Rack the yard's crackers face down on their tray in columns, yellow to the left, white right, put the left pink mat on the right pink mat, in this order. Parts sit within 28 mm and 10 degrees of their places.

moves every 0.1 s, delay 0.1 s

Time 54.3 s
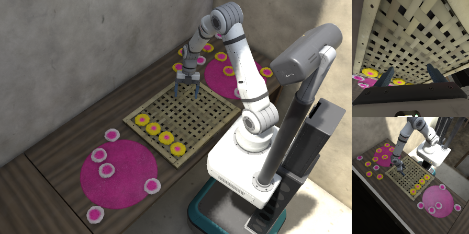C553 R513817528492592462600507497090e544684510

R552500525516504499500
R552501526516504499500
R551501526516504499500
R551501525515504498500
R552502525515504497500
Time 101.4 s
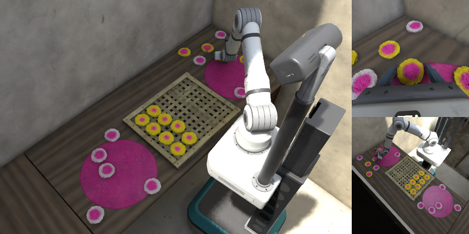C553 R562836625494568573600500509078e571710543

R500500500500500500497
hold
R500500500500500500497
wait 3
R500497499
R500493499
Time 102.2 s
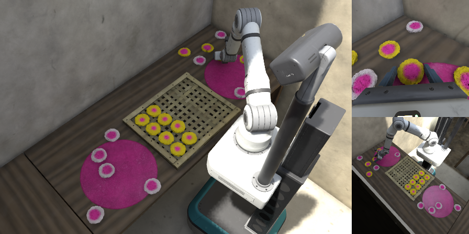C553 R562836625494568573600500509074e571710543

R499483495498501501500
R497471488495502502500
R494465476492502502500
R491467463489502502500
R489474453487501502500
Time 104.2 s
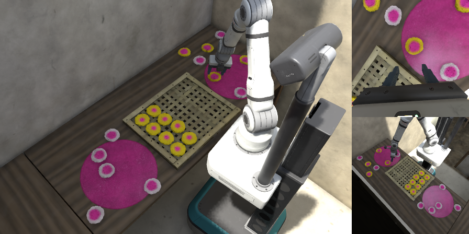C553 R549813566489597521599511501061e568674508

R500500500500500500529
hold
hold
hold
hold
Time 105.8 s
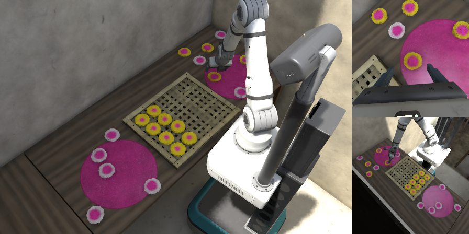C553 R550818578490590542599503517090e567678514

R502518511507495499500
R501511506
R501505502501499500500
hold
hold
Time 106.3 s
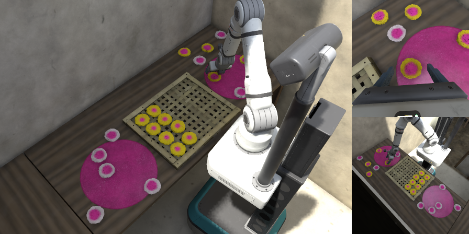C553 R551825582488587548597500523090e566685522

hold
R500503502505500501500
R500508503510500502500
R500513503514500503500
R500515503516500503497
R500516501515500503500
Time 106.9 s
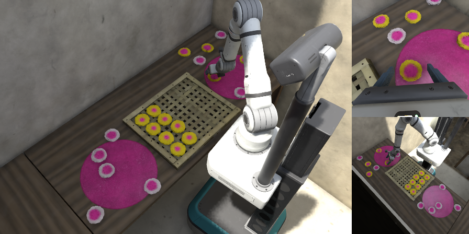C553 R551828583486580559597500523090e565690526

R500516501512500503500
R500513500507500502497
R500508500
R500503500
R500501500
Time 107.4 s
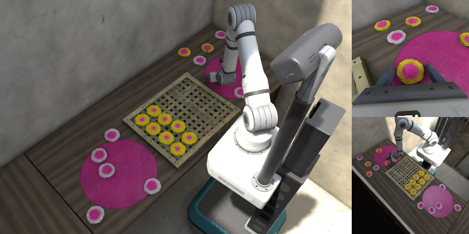C553 R551835583483568571597500523084e562701536

hold
R500500500500500500497
hold
R500500500500500500497
hold
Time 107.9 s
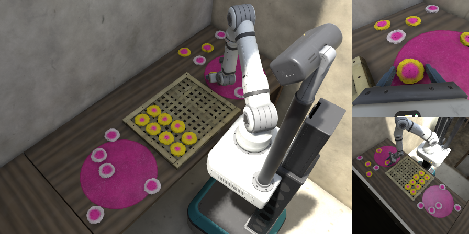C553 R551835583483568571597500523081e562702536

R500500500500500500497
hold
R500499500500500500497
hold
R500497500
R500493499499500500500
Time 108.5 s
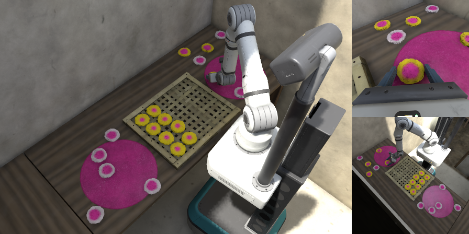C553 R551835583483568571597500523075e562702536

R499483496497501500500
R498471491495502499500
R496464479492502499500
R493465465487502499500
R490471455484502499500
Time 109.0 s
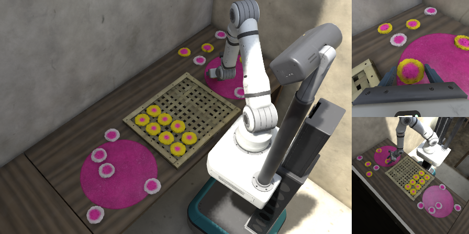C553 R550824579485573567598501521075e563689525

R488479450482501499500
R488486447480500499500
R489491448479500499500
R489493449479500500500
R488496450480500500500
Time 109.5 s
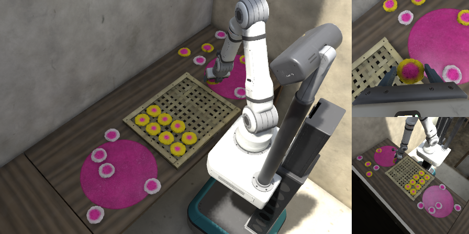C553 R545814553488591540598505518075e563671502

R489497452480500499500
R489498455479500499500
R490499457479500499500
R490500459479500499500
R490501461480500499500
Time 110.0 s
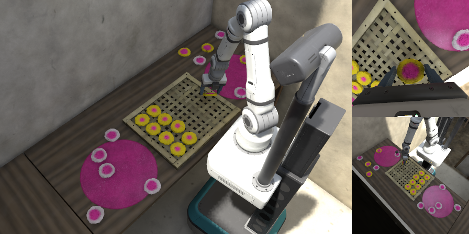C553 R540812528490599505598509515075e563667493

R491502463480500499500
R492503464479500498500
R492504466479500498500
R492504468480500498500
R493504469480500497500
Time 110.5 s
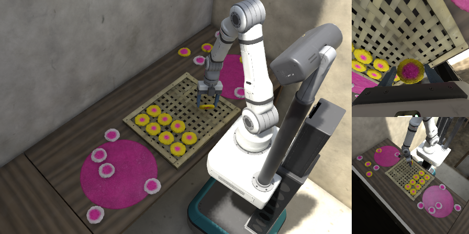C553 R535813509494595469599510511075e557670497

R494505470480500497500
R494506472480500496500
R494507474480500496500
R494507475481501496500
R495509478481501496500
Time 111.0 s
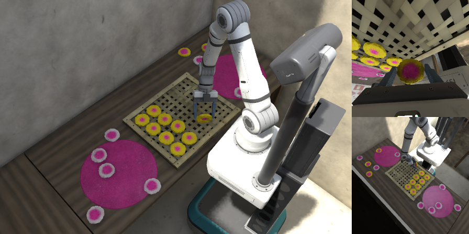C553 R532816493500578437599506508075e547680508

R496511480481502495500
R496511485484502496500
R497508490489502497500
R499504494493501499500
R500502498
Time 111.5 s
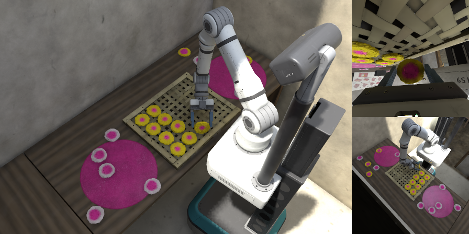C553 R530821483503556417600500504075e537696519

hold
hold
hold
R500506500
R500511501500500499500
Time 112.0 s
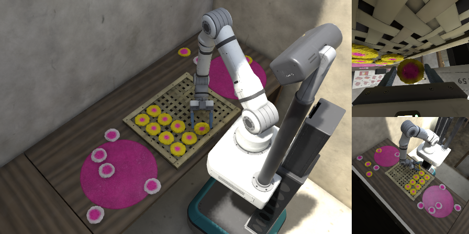C553 R530822483503553415600500504075e537698521

R500511505
R500508510
R500506511
R500507510
R500508508
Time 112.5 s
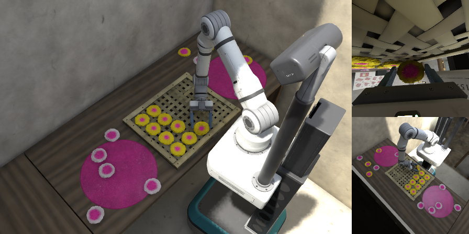C553 R530827487503553415600500504076e536702524

R500507505500500500509
R500504502
hold
hold
hold
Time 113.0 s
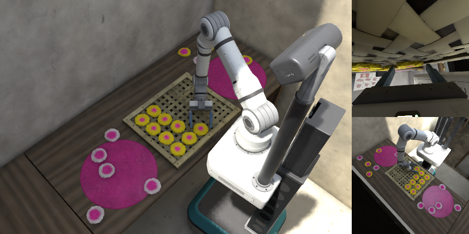C553 R530829488503553415600500504085e536705527

R501496500502499501500
R502490503505499502500
R507484511511500503500
R512480521516502504500
R517482530518505504500
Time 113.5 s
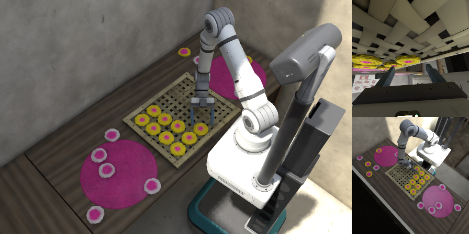C553 R532824492502562422600503504085e539698523

R520486536518507503506
R523490540518507502500
R524493542518507502500
R525495544518507501500
R525495545519507500500
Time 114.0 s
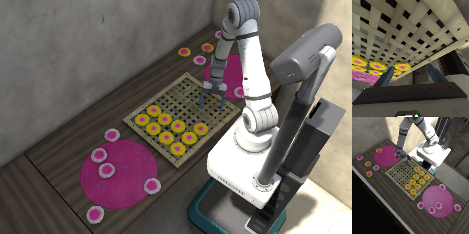C553 R543818512489584447599509493091e559681515

R525496547519506499500
R526497548519505498500
R527498550519504498500
R527499550519504497500
R528499550518503496500
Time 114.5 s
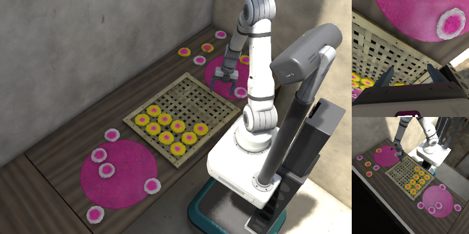C553 R555816535486596476599511487091e571675510

R528500550518503496500
R527500551517502496500
R527501550517502496500
R527502550516501495500
R527502550516501495500
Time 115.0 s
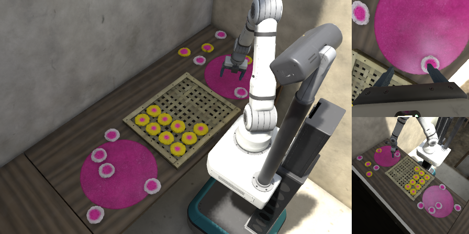C553 R571816565492599511598510486091e578676512

R527502551516501495500
R527503551516501495500
R527505550515500495500
R527505550515500495500
R527506550515500495500
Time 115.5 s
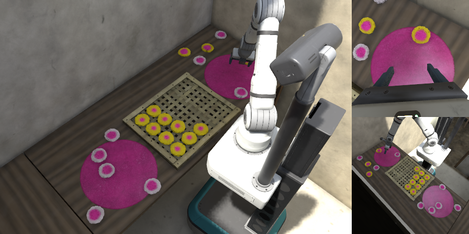C553 R583817589500593536599506487091e583682520

R527508549514500495500
R526510546513500495500
R522510540512499496500
R514508527509499497500
R507505515505499498500
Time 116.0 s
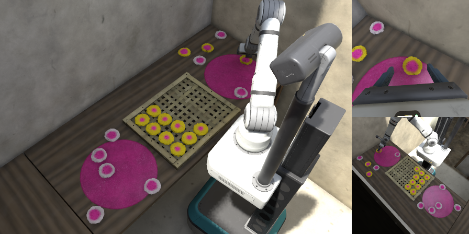C553 R598821615506581559599501488091e589693531

R503502507502500499500
hold
R500501500
hold
hold
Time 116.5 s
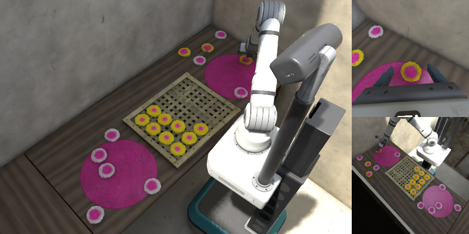C553 R599822618507579561599500488091e590695533

hold
R500507501502500500500
R500514502505500499500
R500520502508500499500
R500520502510500499497
R500519501509500499500
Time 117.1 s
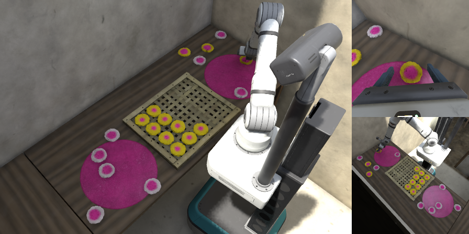C553 R599826618508576565599500488091e590700537

R500517500506500499500
R499513500503500499497
R500508500501500500500
hold
hold
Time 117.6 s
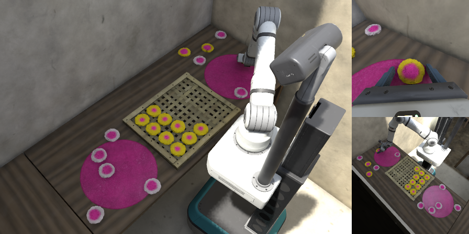C553 R599835619509568573599500488085e591708542

hold
R500500500500500500497
hold
R500500500500500500497
hold
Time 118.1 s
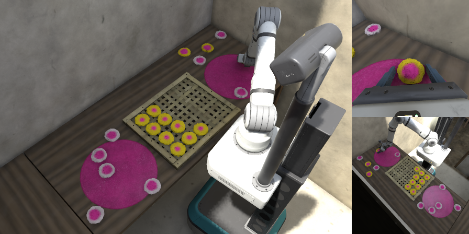C553 R599836619509568573599500488082e591708542

R500500500500500500497
hold
R500499500500500500497
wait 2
R500500500
R500498500
R500493499499500500500
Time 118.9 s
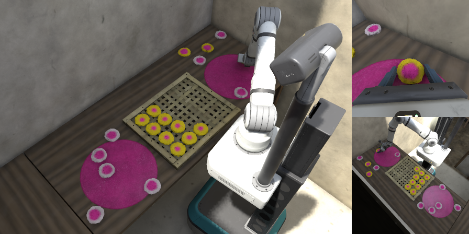C553 R599836619509568573599500488074e591708542

R497483496498501501500
R493471490496502503500
R486465480492502504500
R478467468489501504500
R472474460486501505500
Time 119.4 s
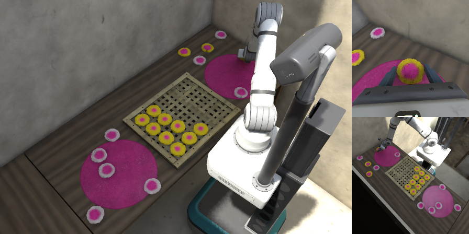C553 R596825614508573568599503486074e588697534

R469482456485500506500
R467487455485500506500
R467490454484499505500
R466492453483499505500
R467494453483499506500
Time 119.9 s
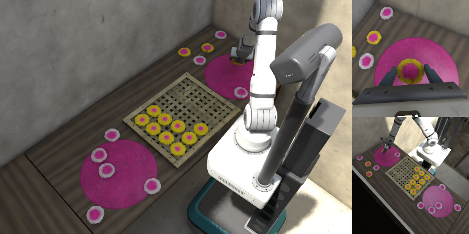C553 R582815594502587549598507484074e581681519

R467496453483498505500
R466497454482498505500
R466498453481498505500
R466498453481497505500
R467499453481497505500
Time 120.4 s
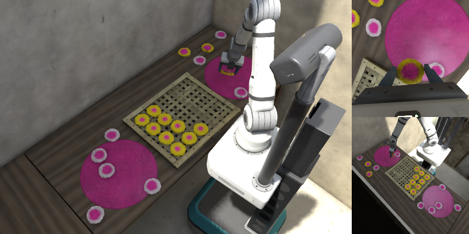C553 R563812567492598517598511484074e575674509

R467500454481497504500
R468501455480496503500
R468502455480495503500
R469503457480495503500
R470503459480495502500
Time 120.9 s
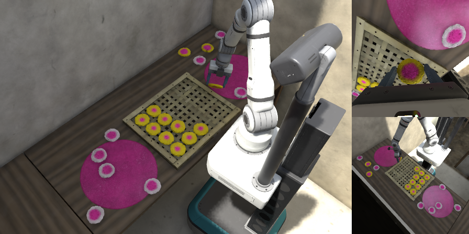C553 R546812542486597482598512486074e568674507

R471503460480495501500
R472504460480494501500
R473505462480494500500
R473506464480494499500
R474507465480494498500
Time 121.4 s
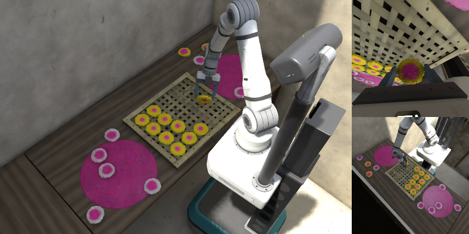C553 R533814522488587451599509492074e556680513

R475508465481494498500
R477510468481494498500
R479512471481495497500
R484512477484496497500
R490510485489498498500
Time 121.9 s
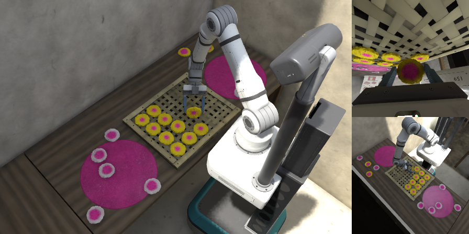C553 R519819503500562421600502501074e539695520

R495506492494499499500
hold
hold
hold
hold
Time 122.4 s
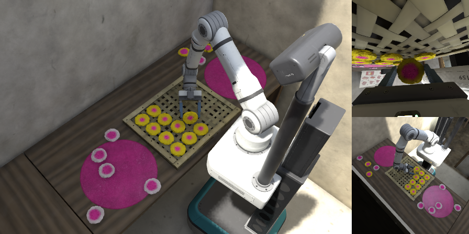C553 R516822498503553415600500504074e533702522

hold
R500506501
R500511503
R500511507
R500508510
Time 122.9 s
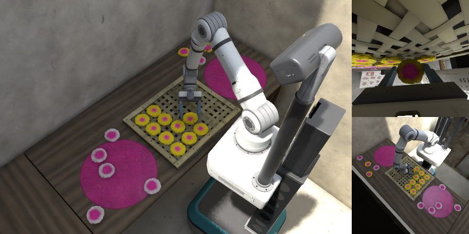C553 R516825499503553415600500504074e533704524

R500506511
R500507510
R500508507
R500507504500500500509
R500504502
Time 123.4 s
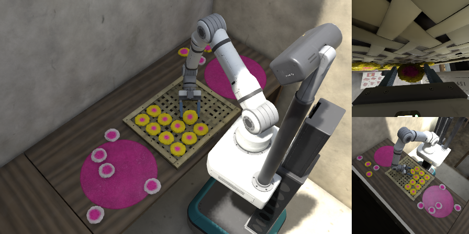C553 R516829504503553415600500504073e533709527

hold
R500500500
R500499500
R500496500502499500500
R500491502505498501500
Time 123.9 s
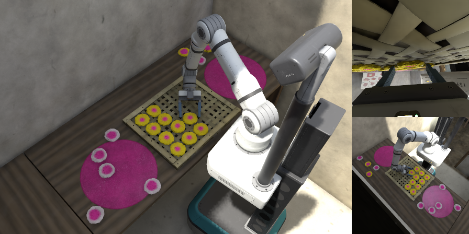C553 R516829504503553415600500504083e533710528

R500484510509498503500
R499480521514497505500
R499481531517497506500
R499485537518498506507
R499490543518499505500
